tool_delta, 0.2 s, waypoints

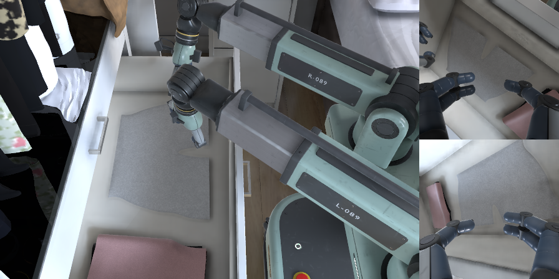R -100 835 838, -21 92 -33, 20 37 90, 45, tips 0 -32 130, 12 30 131, -12 30 131. L -60 810 677, -4 95 31, 51 29 -81, 45, tips 0 32 131, 12 -30 130, -12 -30 130. Camera 1383, -1 78 62, 100 1 0

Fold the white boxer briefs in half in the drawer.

R497491528504496501501t500500500i500500500m500500500 L435496536495486533493t500499498i500499500m500499500
